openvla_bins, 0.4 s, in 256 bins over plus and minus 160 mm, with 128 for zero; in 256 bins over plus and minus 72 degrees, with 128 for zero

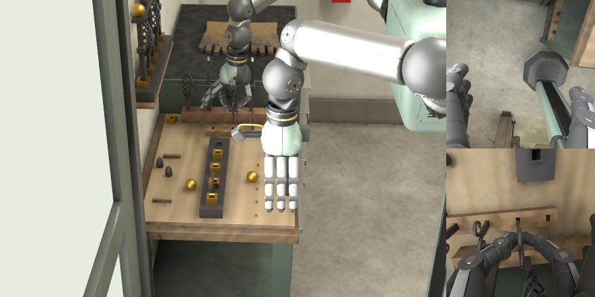R 29 -124 2221, -6 85 52, -100 -8 1, 0, tips 0 -11 144, 23 90 139, 0 6 146, -23 90 139. L 114 69 1496, 1 85 52, 3 -52 85, 126, tips 0 76 145, 23 -74 147, 0 -74 147, -23 -74 147. Base. Camera 2025, -1 -85 -52

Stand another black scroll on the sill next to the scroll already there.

118 151 75 128 128 128 0 128 128 128 128 121 132 128 128 128 128 121 132 128 128 128 128 128 128 255 128 128 128 128 128 128 128 128 128 128 128 128 128 128 128
